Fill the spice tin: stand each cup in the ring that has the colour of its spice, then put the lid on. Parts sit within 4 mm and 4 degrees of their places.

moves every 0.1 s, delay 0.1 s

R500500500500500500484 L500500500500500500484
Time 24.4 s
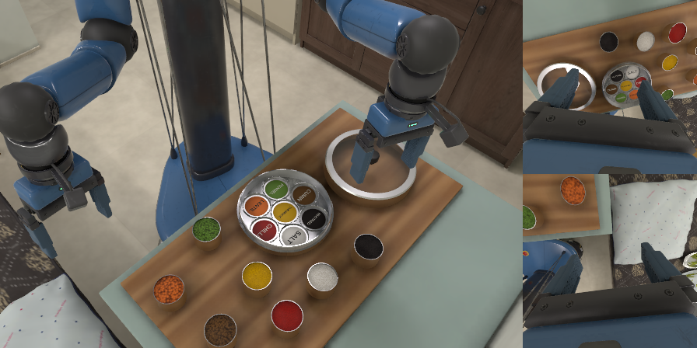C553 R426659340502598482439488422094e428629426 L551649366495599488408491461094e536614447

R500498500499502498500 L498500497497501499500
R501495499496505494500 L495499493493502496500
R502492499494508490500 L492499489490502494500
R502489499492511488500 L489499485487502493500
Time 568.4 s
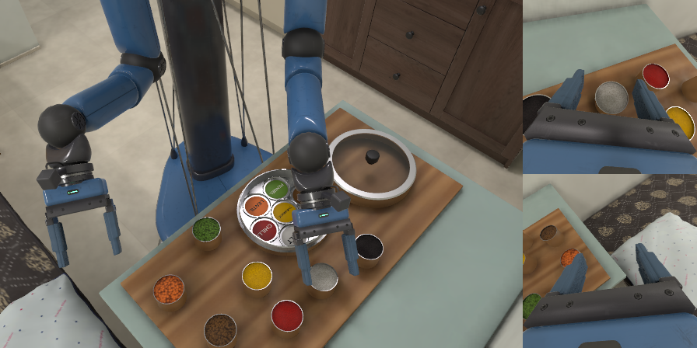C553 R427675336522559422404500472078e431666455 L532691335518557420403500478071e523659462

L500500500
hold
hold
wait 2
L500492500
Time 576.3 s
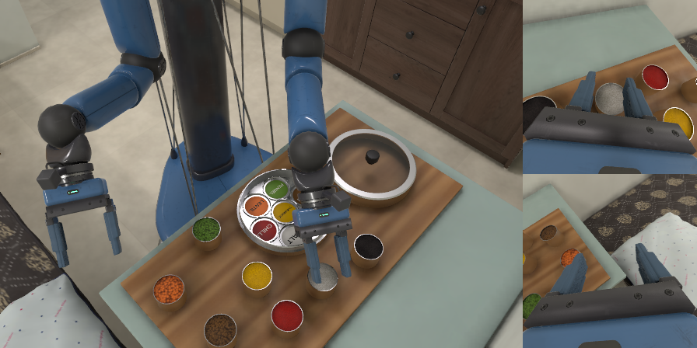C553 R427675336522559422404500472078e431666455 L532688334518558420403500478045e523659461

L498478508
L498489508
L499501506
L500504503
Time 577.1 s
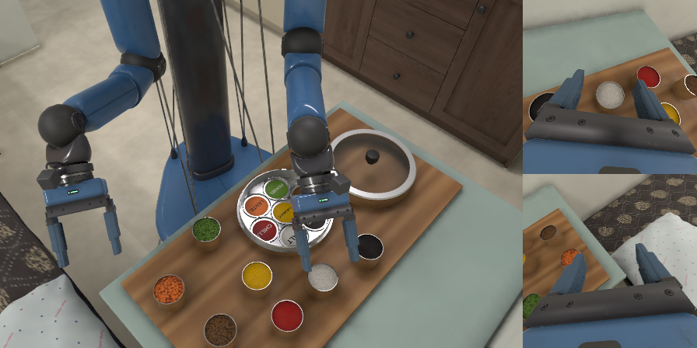C553 R427675336522559422404500472078e431666455 L531683338518558420403500478078e523660464

L501512494
L502514494
L501513495
L500509496
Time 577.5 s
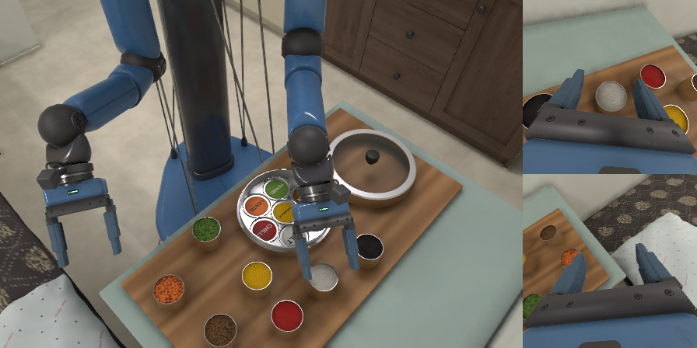C553 R427675336522559422404500472078e431666455 L532688336518558420403500478078e523659463

L500505497500500500467
L501503498
hold
L500501500
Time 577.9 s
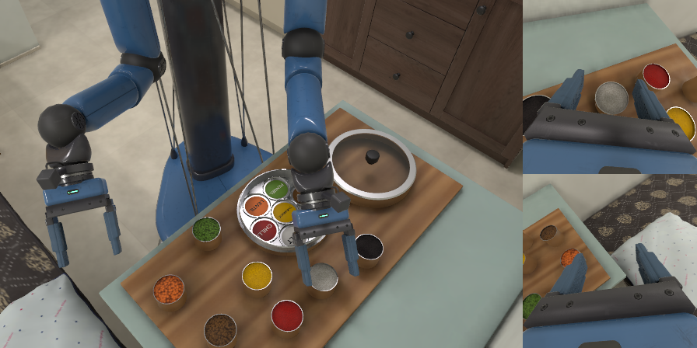C553 R427675336522559422404500472078e431666455 L532691334518558420403500478074e523659461

hold
hold
hold
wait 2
L500492500
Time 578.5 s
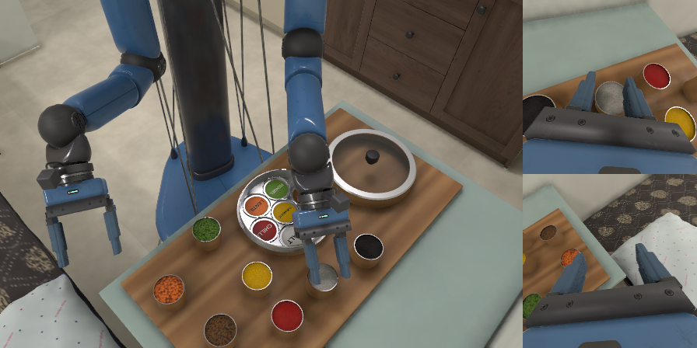C553 R427675336522559422404500472078e431666455 L532691334518558420403500478045e523659461

L500483501500500500533
L499478504
L498479508
L498489508
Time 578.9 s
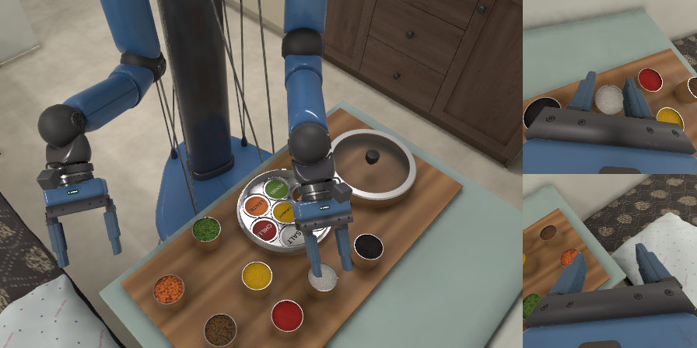C553 R427675336522559422404500472078e431666455 L532684336518558420403500478049e523659461

L499501506
L500504503
hold
hold
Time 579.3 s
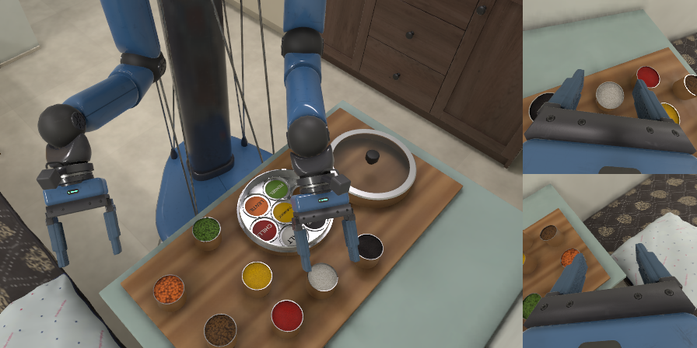C553 R427675336522559422404500472078e431666455 L531683338518558420403500478078e523660464

hold
L501506498
L501513495
L501514494
L501512494
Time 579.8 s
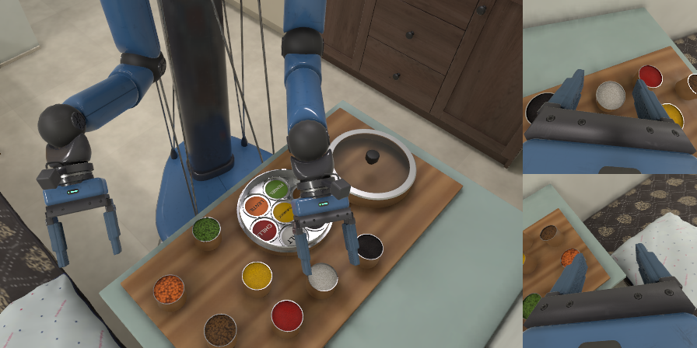C553 R427675336522559422404500472078e431666455 L531686337518558420403500478078e523659463

L501509496
L500506498500500500467
L500503499
L500502499
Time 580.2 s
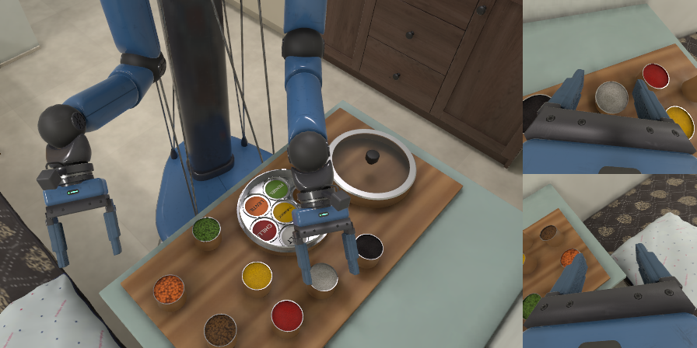C553 R427675336522559422404500472078e431666455 L532690335519558420403500478078e523659461

hold
hold
hold
hold
